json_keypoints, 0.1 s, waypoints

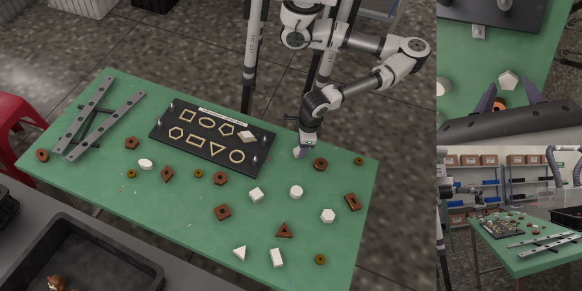R 537 72 37, 0 0 -100, -99 -12 0, 55. Base. Camera 1272 -89 1023, -57 -10 -81, -18 98 0
{"arm": {"points": [537.0, 72.1, 157.2, 573.8, 76.5, 37.1, 499.6, 67.9, 37.3]}, "base": [0.0, 0.0, 0.000]}

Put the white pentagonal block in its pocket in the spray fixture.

{"arm": {"points": [537.2, 71.4, 142.6, 574.0, 76.0, 22.5, 499.9, 67.1, 22.6]}, "base": [-0.5, 0.4, 0.000]}
